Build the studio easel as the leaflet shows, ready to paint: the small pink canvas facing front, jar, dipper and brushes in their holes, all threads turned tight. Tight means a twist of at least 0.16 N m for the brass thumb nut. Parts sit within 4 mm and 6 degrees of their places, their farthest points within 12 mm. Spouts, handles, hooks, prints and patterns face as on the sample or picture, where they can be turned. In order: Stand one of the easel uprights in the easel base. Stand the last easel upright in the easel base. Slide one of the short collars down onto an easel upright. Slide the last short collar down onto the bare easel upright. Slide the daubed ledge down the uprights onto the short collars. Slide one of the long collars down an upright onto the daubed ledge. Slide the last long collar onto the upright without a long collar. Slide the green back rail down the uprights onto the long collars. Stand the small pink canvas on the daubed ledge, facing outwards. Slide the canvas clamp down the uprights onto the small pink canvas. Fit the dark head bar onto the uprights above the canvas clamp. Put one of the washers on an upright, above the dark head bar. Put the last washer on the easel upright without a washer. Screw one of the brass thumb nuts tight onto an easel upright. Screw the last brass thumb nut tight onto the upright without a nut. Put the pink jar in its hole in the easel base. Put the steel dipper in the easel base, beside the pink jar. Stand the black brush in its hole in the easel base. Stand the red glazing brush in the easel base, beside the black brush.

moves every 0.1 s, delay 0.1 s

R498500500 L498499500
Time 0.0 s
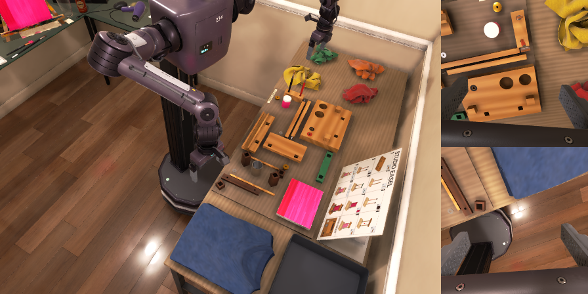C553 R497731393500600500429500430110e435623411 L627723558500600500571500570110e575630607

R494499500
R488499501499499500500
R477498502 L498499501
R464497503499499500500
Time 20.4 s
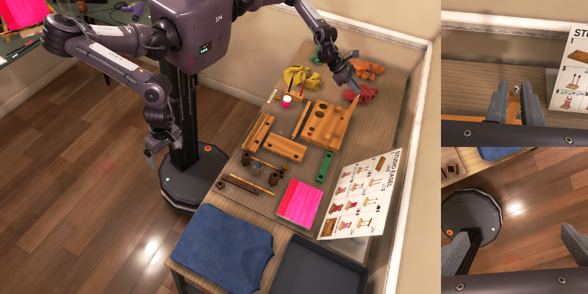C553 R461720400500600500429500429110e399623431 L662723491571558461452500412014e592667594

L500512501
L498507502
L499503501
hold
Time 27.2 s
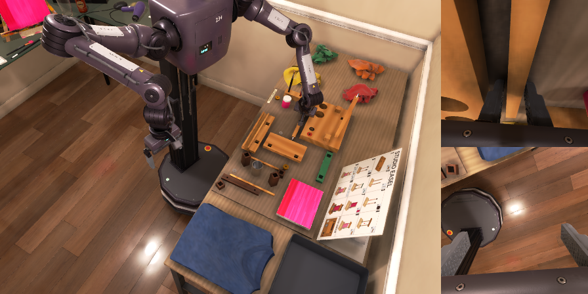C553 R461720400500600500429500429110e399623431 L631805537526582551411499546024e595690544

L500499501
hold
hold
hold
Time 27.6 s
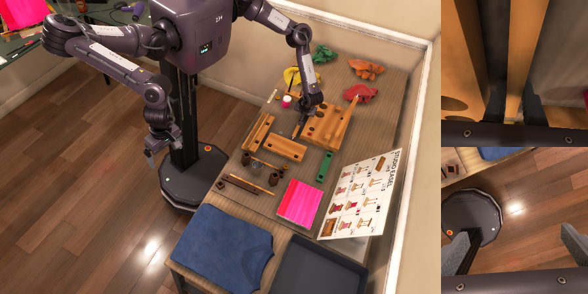C553 R461720400500600500429500429110e399623431 L631805537526582551411499546017e595690544

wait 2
L499495501
L499490501499499499500
L500482500497498498500
L502476500495497497500
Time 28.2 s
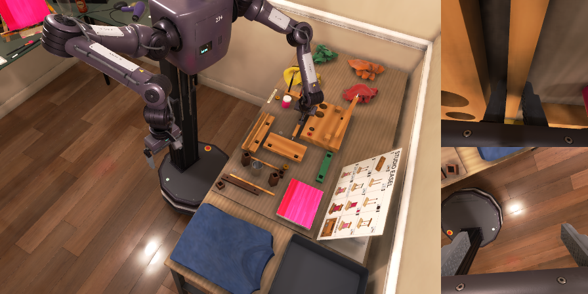C553 R462720400500600500429500429110e399623431 L631803537526582551411500546017e596688546

L505472500489494495500
L507471500483490492500
L509472500479486489500
L511475499476484487500
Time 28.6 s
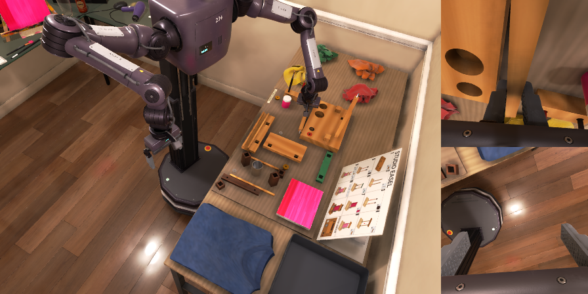C553 R462720400500600500429500429110e399623431 L633792537529587539408514536017e601678560

L512478497474482487500
L512480496473481489500
L512482495474481490500
L512483495474481490500
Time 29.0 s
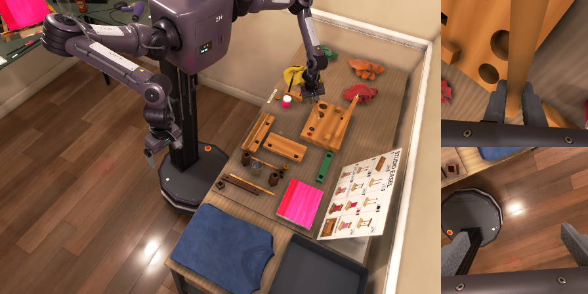C553 R461720400500600500429500429110e399623431 L638781535537592513407537500017e597669583

L511485494474481490500
L511486494473481491500
L510488495473481492500
L510490496473481492500
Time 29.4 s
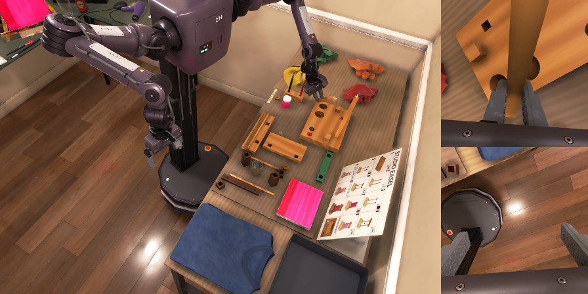C553 R462720400500600500429500429110e399623431 L644775532548587488419539457017e590665597

L509492496472482491500
L508494497472483491500
L506497498474486492500
L504499498476488493500
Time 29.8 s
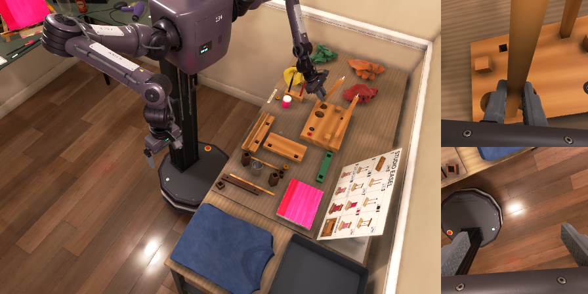C553 R462720400500600500429500429110e399623431 L648771530563572470440521423017e587665602

L501500498482492495500
L500500499489495496500
L500500500495498498500
hold
